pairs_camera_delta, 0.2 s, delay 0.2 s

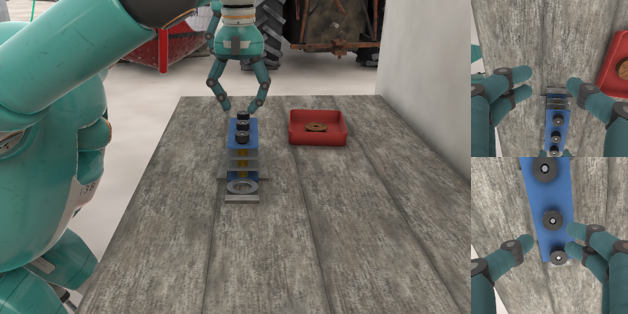R 8 -103 820, 2 90 43, 99 4 -13, 33, tips 0 -25 145, 12 26 147, -12 24 146. L -9 -242 998, 1 91 42, 100 0 -2, 36, tips 0 27 145, 12 -26 146, -12 -26 146. Base. Camera 385, -2 -91 -42

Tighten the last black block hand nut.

R: position x=-22 y=-19 z=-101 rotation rx=-0.6 ry=-37.6 rz=-17.4 grip=+36 thumb thumb_x=+0 thumb_y=-19 thumb_z=+0 index index_x=+0 index_y=+16 index_z=+0 middle middle_x=+0 middle_y=+19 middle_z=+0 | L: position x=+0 y=+0 z=+0 grip=+1 thumb thumb_x=+0 thumb_y=+0 thumb_z=+0 index index_x=+0 index_y=+0 index_z=+0 middle middle_x=+0 middle_y=-1 middle_z=+0 | base forward=+0 left=+0 turn_left=+0.0
